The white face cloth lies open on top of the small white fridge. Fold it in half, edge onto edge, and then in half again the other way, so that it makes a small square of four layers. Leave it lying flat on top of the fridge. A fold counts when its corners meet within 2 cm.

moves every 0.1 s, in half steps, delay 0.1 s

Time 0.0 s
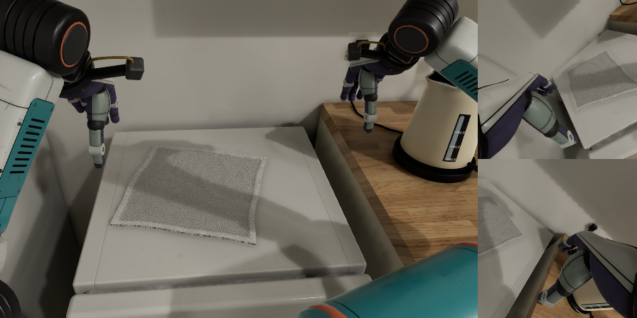C536 R557589413500600500489500599093t515490622i521603619m504605623r487605619l472601598e623582356 L451583376500600500511500401093t515510622i521397619m504395623r487394619l472398598e430598304

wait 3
R500502500e504494500 Le496496494
Re507490499 L500502500e494492490
Re508486497 Le492490489
Re508486497 Le493490487
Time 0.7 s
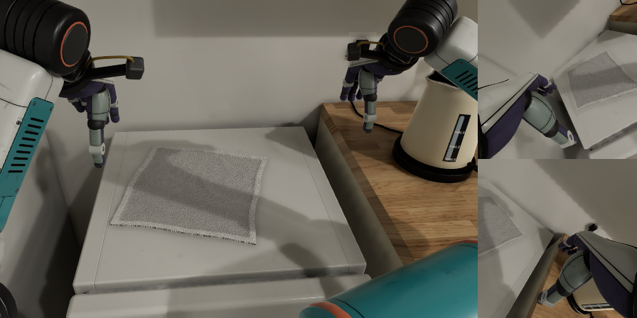C536 R557589413500600500489500599093t515490622i521603619m504605623r487605619l472601598e624581356 L451583376500600500511500401093t515510622i521397619m504395623r487394619l472398598e430597303

Re510484498 Le492486485
Re511482497 Le492484485
R501500498e512478495 Le491482482
Re512478495 L500502500e491482482
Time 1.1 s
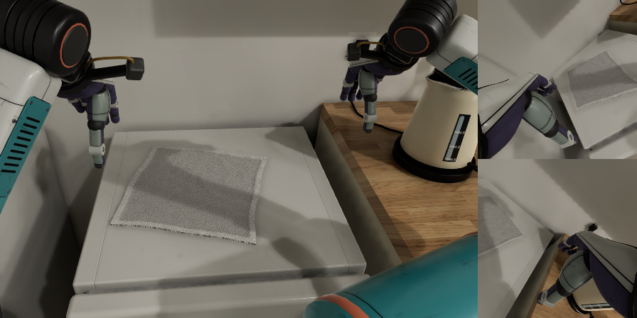C536 R557589414500600500489500599093t515490622i521603619m504605623r487605619l472601598e626577355 L451583376500600500511500401093t515510622i521397619m504395623r487394619l472398598e428594300

Re511478497 Le491482482
Re511476497 Le491480482
Re510474494 Le492476480
Re509476496 Le492478480
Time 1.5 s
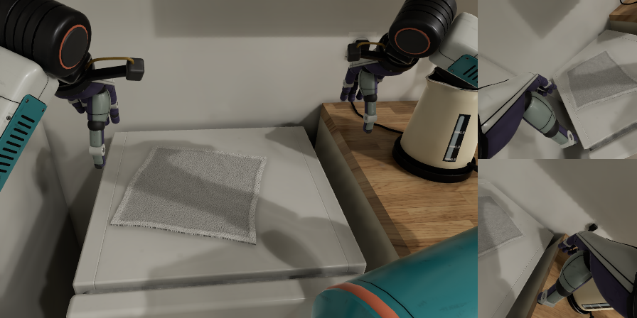C536 R557589414500600500489500599093t515490622i521603619m504605623r487605619l472601598e628572354 L451584376500600500511500401093t515510622i521397619m504395623r487394619l472398598e426589296

Re509476496 Le494478481
Re507476495 Le494478481
Re506478496 Le495480484
Re506478496 L501498498e495478484
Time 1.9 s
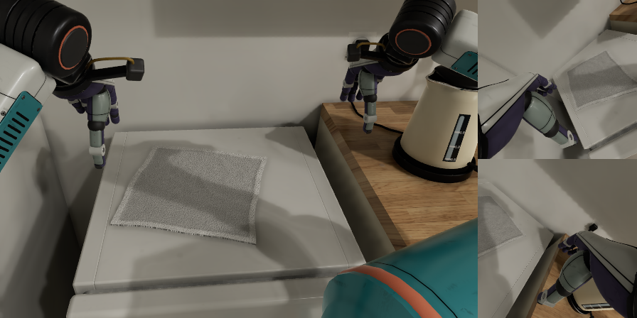C536 R557589413500600500489500599093t515490622i521603619m504605623r487605619l472601598e630566353 L451584376500600500512500401093t515510622i521397619m504395623r487394619l472398598e425584292

R501498498e506476496 Le495476484
Re506474496 Le495476484
Re505476496 L501498498e497476485
R500498500e504482497 L501498498e497482487
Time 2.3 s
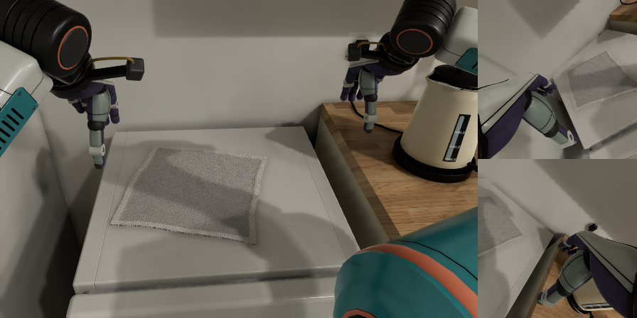C536 R557589413500600500489500599093t515490622i521603619m504605623r487605619l472601598e632561352 L451583376500600500512500401093t515510622i521397619m504395623r487394619l472398598e424579288

Re503488499 Le497488492
hold
Re501492498 Le500492496
R501498498
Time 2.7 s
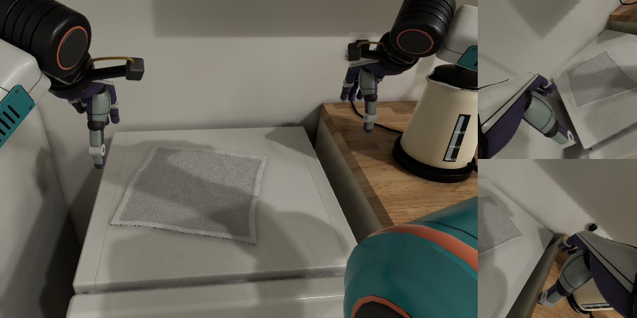C536 R557589413500600500489500599093t515490622i521603619m504605623r487605619l472601598e632558351 L451584376500600500511500401093t515510622i521397619m504395623r487394619l472398598e423576286

hold
hold
hold
hold
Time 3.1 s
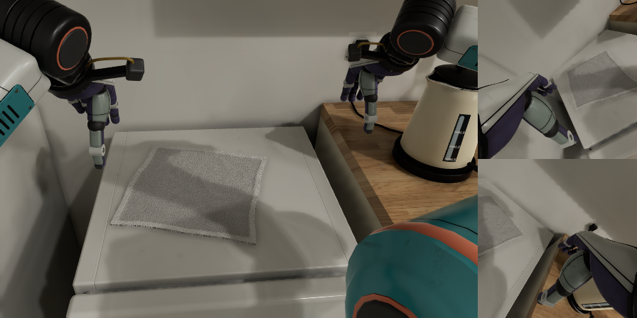C536 R557589413500600500489500599093t515490622i521603619m504605623r487605619l472601598e632557351 L451584376500600500511500401093t515510622i521397619m504395623r487394619l472398598e423575286

R488504492500502500500i500499500m500499500 L497506505500502500500t500499500i500501500m500501500r500501500
R474516484500504500500t500504500i500496501m500496500r500496500l500497502 L491520513500504500500t500496500i500504501m500504500r500504500l500503502
R458528476500506500500t500508500i500494502m500493500r500492500l500495503 L485536521502506501500t500493500i500506502m500507500r500507500l500505503
R450534470502506501500t500510500i500492503m500490500r500490500l500493504 L482546527502506501500t500490500i500508503m500510500r500510500l500507504
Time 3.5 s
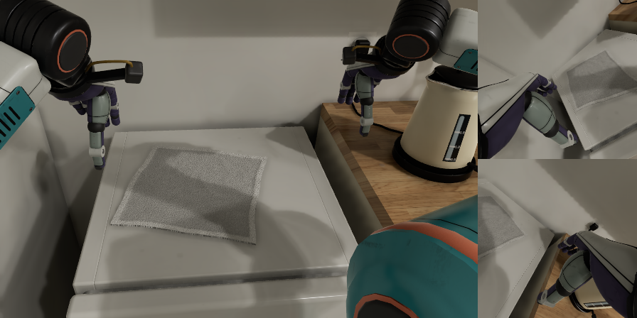C536 R554591412500600500490500600093t515491622i521602619m504604623r487604620l472601599e631557352 L451586377500600500510500400093t515508622i521398619m504396623r488396620l472399599e423576286

R448536466503506499500t500511500i500493502m500489500r500490500l501492504 L484548528501506498500t500489500i500507502m500511500r500511500l501508504
R448538466501508498500t500511500i500493502m500489500r500490500l501491504 L484548528501508498500t500489500i500507502m500511500r500511500l501509504
R449540467500508500500t500511500i500492501m500489500r500489500l501491503e459496510 L482550527502508501500t500489500i500508501m500511500r500511500l501509503
R448542469502506501500t500509500i500490501m500489500r500489500l500491503 L483552525502506501500t500490500i500510501m500511500r500511500l500509503
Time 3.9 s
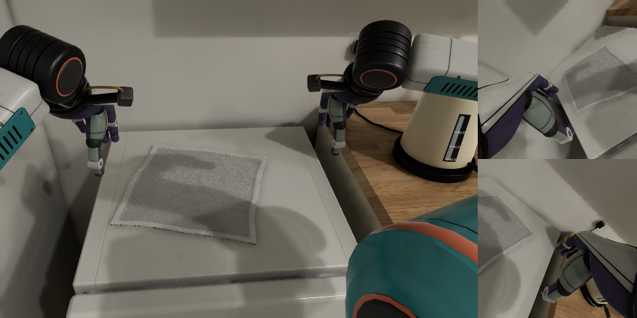C536 R543599405500600501496499600073t515504622i521593622m504591623r488592620l472591604e623558355 L447596383501600501504500400073t515496622i521407622m504409623r488409620l472409604e422580287

R451544468502506501500t500507500i500489501m500489500r500489500l500490503 L485552524502506501500t500493500i500511501m500511500r500511500l500510503
R453546469500506500500t500506500i500489500m500489500r500490500l500491502 L485554524502506501500t500494500i500511500m500511500r500511500l500509502
R452546471500506500500t500505500i500489500m500495500r500495500l500496501 L488554523503506499500t500495500i500511500m500505500r500505500l500504501
R454548472500506500500t500506500m500495500r500495500l500496501 L487552520503506499500t500494500m500505500r500505500l500504501
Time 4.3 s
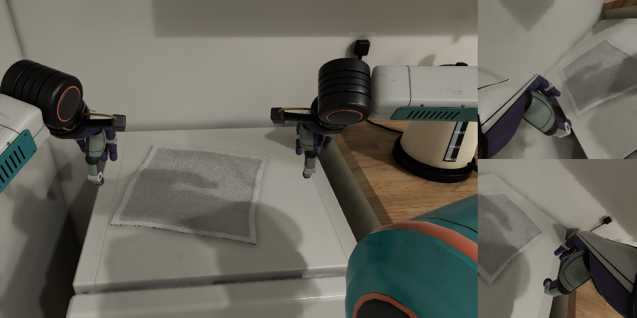C536 R532609398500600502501498600049t515514622i521580623m504577623r488578620l472579607e614559357 L443609389500600501499501400049t515486622i521420623m504423623r488423620l472421607e422583288

R456550473500508500500t500507500i500495500m500497500r500496500l500496500e451510508 L488554519500508500500t500493500i500505500m500503500l500504500
R457552474502508501500t500501499i500496499e449512507 L489556517500508500500t500499499i500504499
R461554475502506501500t501516495i500488498m500493498e449518507 L490556515502506501500t501483495i500512498m500507498
R463556476500506500500t500501500i500501500m500499500 L493556514502506501500t500499500i500499500m500501500e502508505
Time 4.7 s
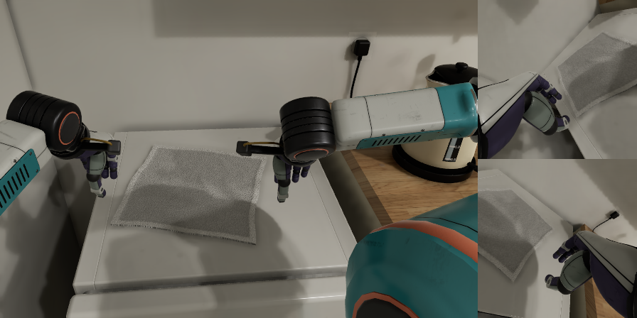C536 R522621392500600502506498600036t515521622i521571623m504572623r488572620l472574607e602562359 L440621394500600502494502400036t515479622i521429623m504428623r488428620l472426607e422586289

R468554479500506500500t500503500i500501500m500499500 L494552512503506499500t500495499i500499500m500501499
R475548483502506501500t499496502i500506501m500503501 L493544510503506499500t499505502i500494501m500497501
R481538488502506501500t500498501 L495536506500506500500
R488528492500506500500 L498524504500506500500
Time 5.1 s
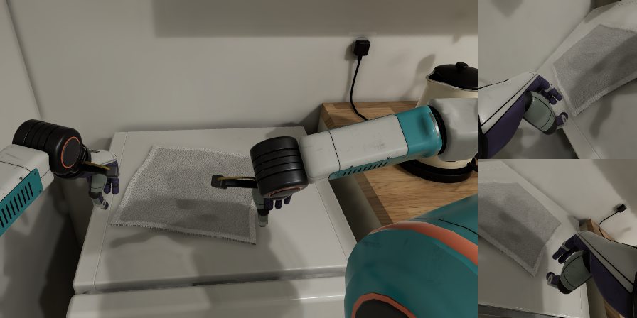C536 R514633388500600503511497599030t515525621i521570623m504570623r488572620l472574607e593567361 L438633397501600503489503401028t515473621i521430623m504430622r488428620l472426607e422589291

R496514495 L499512502
hold
hold
hold
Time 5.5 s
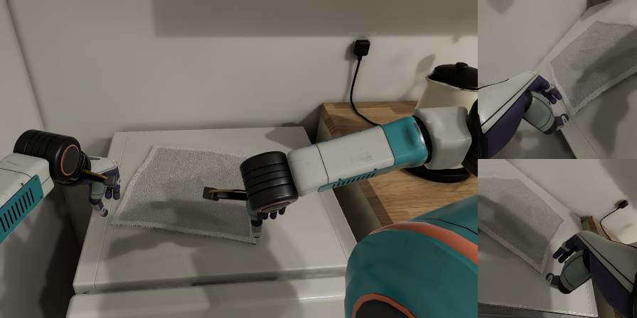C536 R513637386500600503514497599033t515523622i521572623m504572623r488572620l472574607e590569361 L438637397501600503486503401033t515476622i521428623m504429623r488428620l472426607e422590291

hold
L501498498
R500496500 L501496498
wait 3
R488514501 L513514497
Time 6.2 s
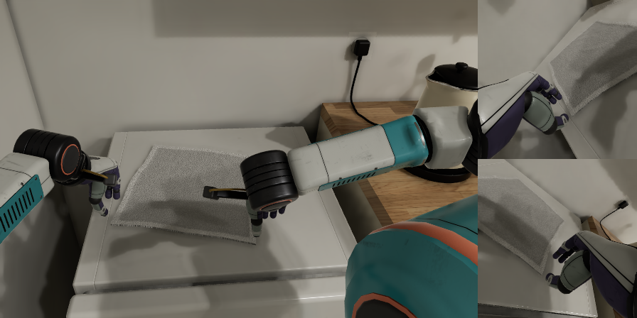C536 R513636387500600503514497599033t515523622i521572623m504572623r488572620l472574607e590569361 L438636397501600503486503401033t515476622i521428623m504429623r488428620l472426607e422590291

R479530502 L523532498
R476540503 L521540499
R480540503 L517538498
R488532501 L513530497
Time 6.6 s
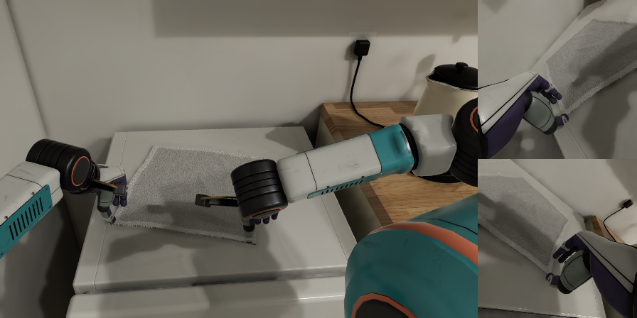C536 R509642387500600503514497599033t515523622i521572623m504572623r488572620l472574607e585573362 L442642397501600503486503401033t515476622i521428623m504429623r488428620l472426607e422591292

R496522500 L505522498
R500510500 L503512499
hold
R501500498
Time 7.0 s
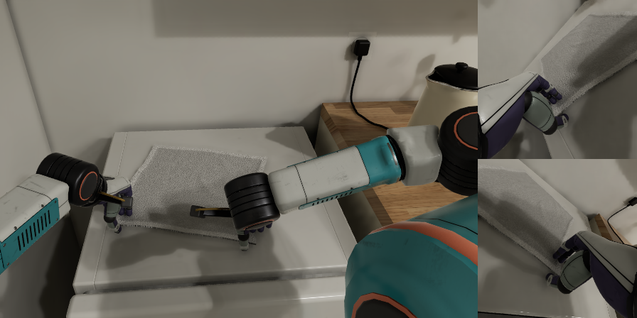C536 R507647388500600503514497599033t515523622i521572623m504571623r488572620l472574607e583577362 L443648397501600503486503401033t515476622i521428623m504429623r488428620l472426607e422592292

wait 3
R500502500 L500500500
L500502500
hold
hold
Rt500502500i500498500m500498500r500497500l500496501 Lt500498500i500502500m500502500r500503500l500504501
Ri500499500m500499500r500495500l500495501 Li500501500m500501500r500505500l500505501
Rt500508498i500496499m500498499r500494500l500494500 Lt501492498i500504499m500502499r500506500l500506500
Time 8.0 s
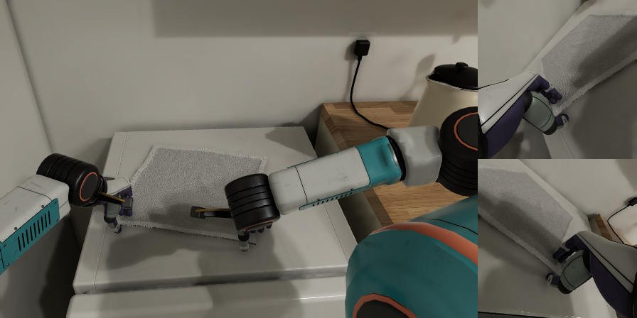C536 R507648388500600503514497599032t515524622i521571623m504571623r488571620l472573608e583577362 L443648397501600503486503401032t515476622i521429623m504429623r488428620l472427608e422592292

Rt501515496i500491499m500496499 Lt500499500i500502500m500501500r500502500l500499500
Rt502521493i499488498m500494499r500497500 Lt500498500r500501500l500501500
Rt502517494i499490498m500495499l500499500 Lt500492498i500505500m500502500r500502500l500502500
Rt499490504i500504501m500501501r500502500l500503500 Lt500501500i500501500m500501500r500499500l500498500
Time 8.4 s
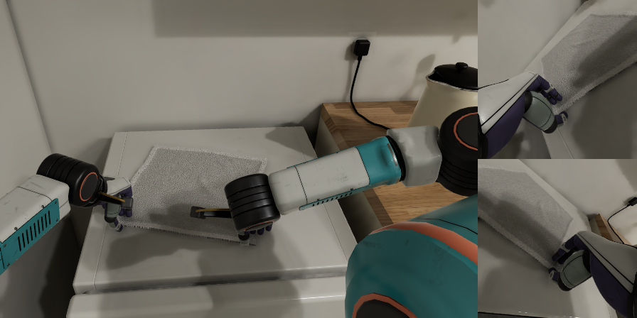C536 R507648388500600503514497599012t516538618i521564622m504567622r488565620l472567608e583577362 L443648397501600503486503401026t515472621i521431623m504430623r488433620l472430608e422592292

Rt499491504i500504501m500501501r500500499l501500500 Lt500499500i500502500r500500499l501500500
Rt499498501i500499500m500499500r500497500l500497500 Lt500503501i500501500m500501500r500502500
Rt501514495i500492498m500496499r500495500l500495500 Lt500498501i500504500m500504500l500501500
Rt502517494i500490498m500495499 Ll500499500
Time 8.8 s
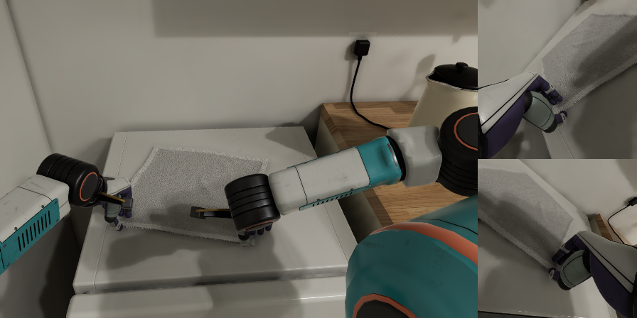C536 R507648388500600503514497599014t516536620i520563622m504565622r488565619l473567608e583577362 L443648397501600503486503401023t515470621i521433623m504432622r488434619l473431608e422592292

Rl500498500 Lm500504501
Rt501507497r500498500l500498500 Lt500493498i500505499m500501500r500504500l500503500
Rt500503499i500495499r500497500l500497500 Lt501485495i499510498m500503499r500505500l500507500
Ri500494499m500498500 Lt502481492i499512497m500505498r500505500l500509500
